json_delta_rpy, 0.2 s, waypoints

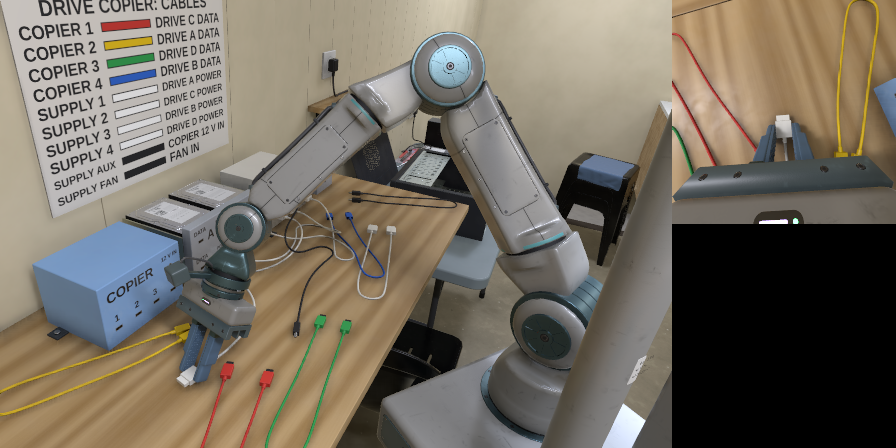R 302 465 15, -19 44 -88, 92 40 0, 22. Base. Camera -248 565 548, 76 -45 -47, -48 -88 6

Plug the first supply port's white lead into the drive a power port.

{"arm": {"position": {"x": 2.9, "y": -1.9, "z": 14.8}, "rotation": {"roll": 0.0, "pitch": 0.0, "yaw": -1.0}, "grip": 0.00}}
